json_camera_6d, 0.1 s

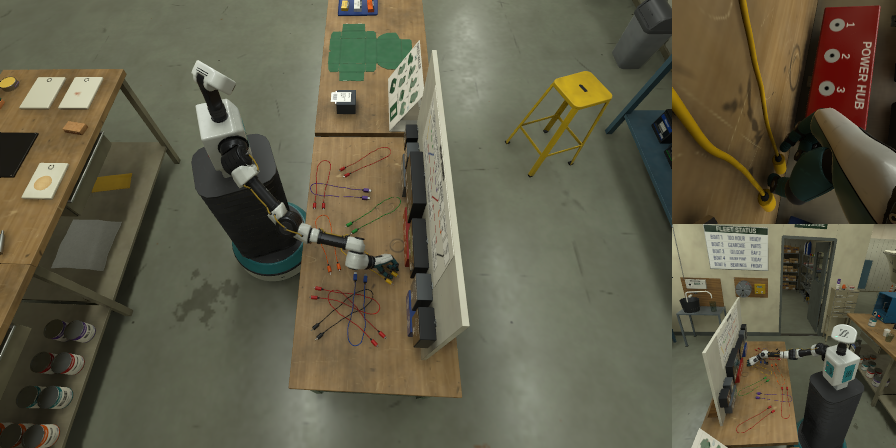R 260 220 1625, 62 71 32, 63 -70 34, 18, tips 15 23 124, 15 70 125, 6 43 74, -10 40 66, -21 39 60. Base. Camera 1562, -5 -47 -88
{"arm": {"position": [0.260, 0.220, 1.625], "rotation": [-0.460, 0.011, 0.888, 0.631, -0.700, 0.335], "gripper": 0.018, "thumb": [0.015, 0.023, 0.124], "index": [0.015, 0.070, 0.125], "middle": [0.006, 0.043, 0.074], "ring": [-0.010, 0.040, 0.066], "little": [-0.021, 0.039, 0.060]}, "base": [0.000, 0.000, 0.000]}

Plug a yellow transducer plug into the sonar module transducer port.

{"arm": {"position": [0.260, 0.220, 1.625], "rotation": [-0.461, 0.011, 0.887, 0.631, -0.700, 0.336], "gripper": 0.012, "thumb": [0.015, 0.028, 0.124], "index": [0.015, 0.065, 0.125], "middle": [0.006, 0.043, 0.074], "ring": [-0.010, 0.040, 0.066], "little": [-0.021, 0.039, 0.060]}, "base": [0.000, 0.000, 0.000]}
